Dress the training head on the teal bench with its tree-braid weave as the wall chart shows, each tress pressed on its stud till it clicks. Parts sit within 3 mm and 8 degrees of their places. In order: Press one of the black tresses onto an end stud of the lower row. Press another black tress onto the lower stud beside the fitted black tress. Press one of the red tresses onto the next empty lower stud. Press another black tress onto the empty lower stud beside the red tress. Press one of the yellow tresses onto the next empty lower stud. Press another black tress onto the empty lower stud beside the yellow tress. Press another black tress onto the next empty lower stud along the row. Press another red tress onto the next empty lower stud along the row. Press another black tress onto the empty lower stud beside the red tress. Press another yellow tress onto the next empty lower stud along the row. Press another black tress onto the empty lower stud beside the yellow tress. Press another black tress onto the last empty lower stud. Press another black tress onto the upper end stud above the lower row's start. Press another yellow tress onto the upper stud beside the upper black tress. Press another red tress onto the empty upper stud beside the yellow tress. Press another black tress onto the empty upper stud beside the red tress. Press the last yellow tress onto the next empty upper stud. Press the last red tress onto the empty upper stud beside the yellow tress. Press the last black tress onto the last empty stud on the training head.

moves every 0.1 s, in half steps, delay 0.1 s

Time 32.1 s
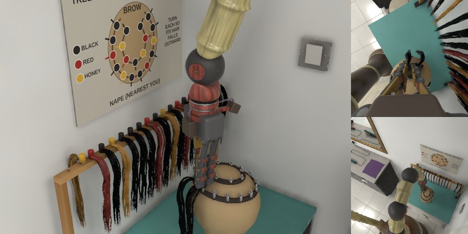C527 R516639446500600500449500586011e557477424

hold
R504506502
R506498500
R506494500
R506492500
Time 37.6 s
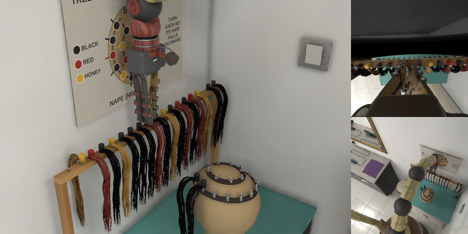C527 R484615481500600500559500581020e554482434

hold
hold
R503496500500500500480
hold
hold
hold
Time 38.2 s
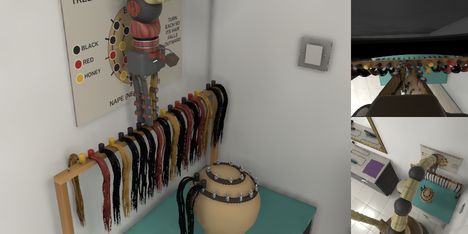C527 R484615481500600500559500581020e554482435

hold
hold
hold
hold
hold
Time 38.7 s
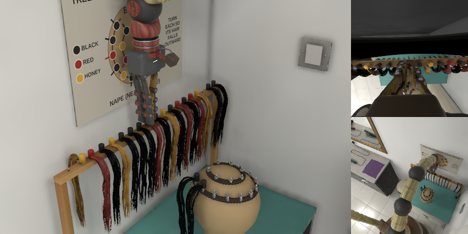C527 R484615481500600500559500581012e554482435

hold
hold
hold
hold
R504490499
R504484499
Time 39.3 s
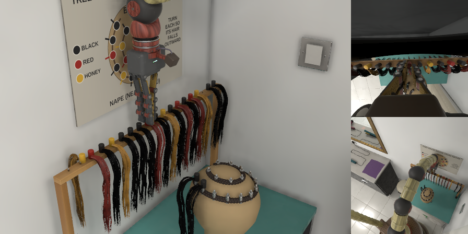C527 R484615481500600500559500581012e554482435

R507472496
R515468490
R533470477500502500500
R549484459500508500500
R555502441500528500500
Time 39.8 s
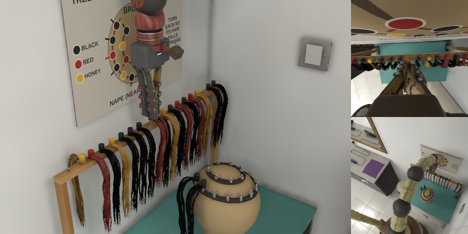C527 R488610478500600501560500580012e556476432

R551520428499554498500
R548534418499574498500
R548540415499586498500
R555538414500588500500
R563536418498586501500
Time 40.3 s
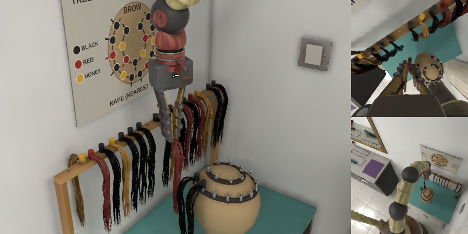C527 R500617459501600501593499536012e560470425

R572526418498584501500
R575518421498580501500
R567522428500572500500
R558534439499562498500
R546544470499546498500
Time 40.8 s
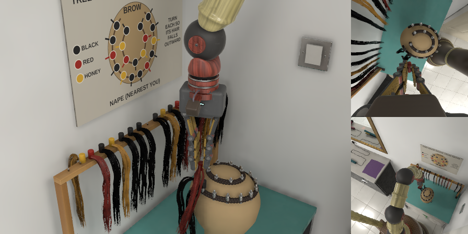C527 R517625439500600501595500469012e564465417

R534544499499530498500
R524538516498516501500
R517532517
R511520509501502502500
R505510503
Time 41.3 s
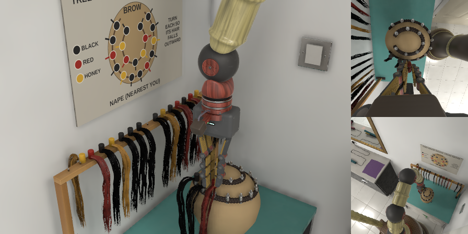C527 R523636440500600499587500451012e561471420

R504502499
R504500499
R503500500
R503502500
R503504500
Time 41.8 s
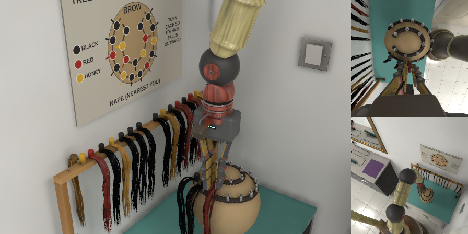C527 R523637440500600500587500451012e561472420

R503506500
hold
R503500500
hold
hold
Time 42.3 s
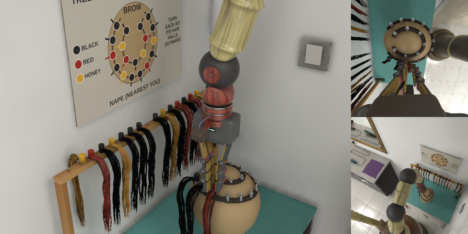C527 R523639440500600500587500451012e560474421

hold
hold
hold
R502498499
hold
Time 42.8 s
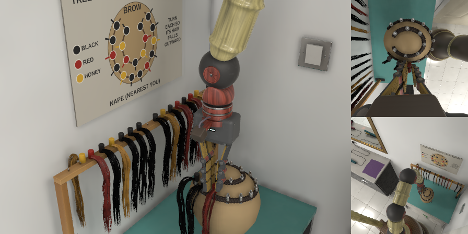C527 R523639440500600500587500451012e560474421

hold
R503496500
hold
hold
hold
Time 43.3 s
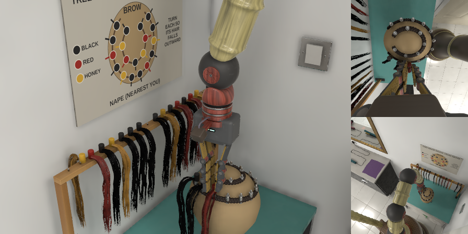C527 R523639440500600500587500451012e560474421

hold
hold
hold
hold
hold
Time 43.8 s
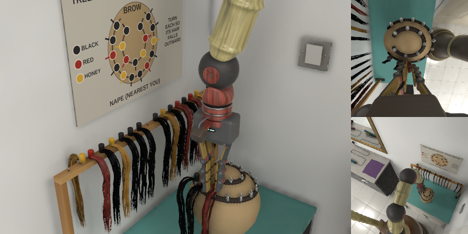C527 R523639440500600500587500451012e560474421

hold
hold
hold
R503502500
R503508500
R503512500
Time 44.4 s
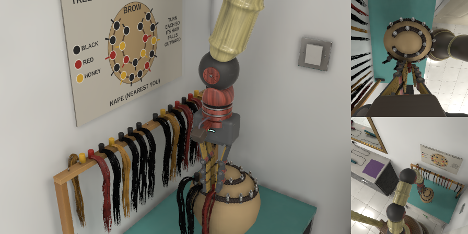C527 R523639440500600500587500451012e560474421

R503514500
R503514500
hold
R503506500
R503498500
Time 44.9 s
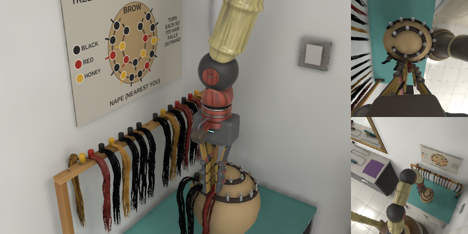C527 R523640440501600500587500451012e559475421

R503494500
R503492500
hold
hold
R504496499500500500500
hold
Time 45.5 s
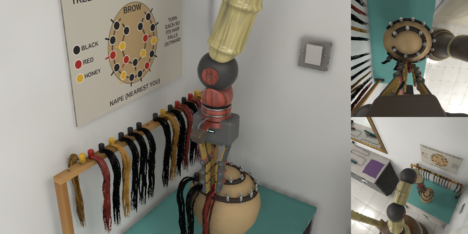C527 R523640440501600500587499451012e559474421

hold
hold
R503496500
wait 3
R503496500500500500510
R503496500500500500505
